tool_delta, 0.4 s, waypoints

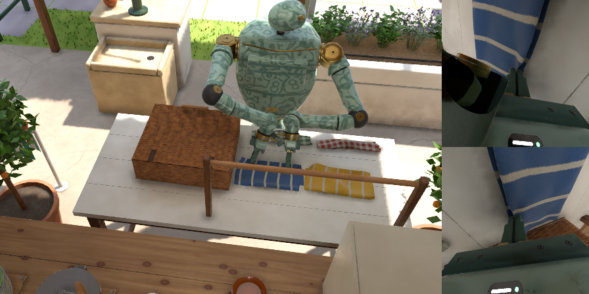R 146 1448 1270, -32 90 -28, -4 -31 -95, 2. L 310 1451 1244, -8 85 -52, 11 52 85, 2. Base. Camera 1474, 0 73 68, 100 0 0

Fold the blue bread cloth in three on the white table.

R500499500500500500514 L500499500500500500514 B500500500
